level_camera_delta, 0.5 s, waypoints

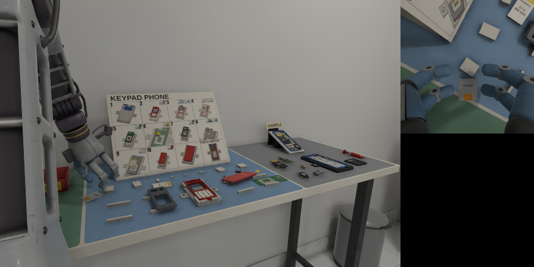R -280 286 631, 20 94 27, 81 0 -59, 42, tips 18 -29 131, 18 29 130, -18 29 131, -18 -29 130. Base. Camera 323, 0 23 97, 100 0 0

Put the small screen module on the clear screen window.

R501531501500500500499t500500500i500500500m500501500r500500500 B500500500
